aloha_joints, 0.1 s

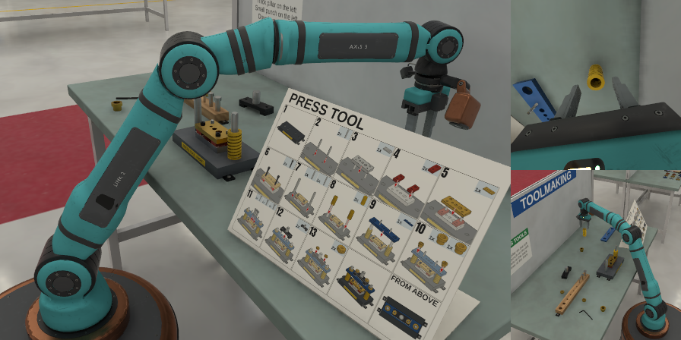R joints 49 27 63 0 89 64, 635 -650 962, 0 0 -100, 92 -39 0, 58. Base. Camera -460 -871 1418, 74 47 -48, 54 -84 3
[0.846, 0.479, 1.094, -0.002, 1.562, 1.120, 0.52, 0.000, 0.000, 0.000]

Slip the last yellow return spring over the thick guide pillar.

[0.847, 0.477, 1.108, -0.001, 1.549, 1.119, 0.52, 0.000, 0.000, 0.000]
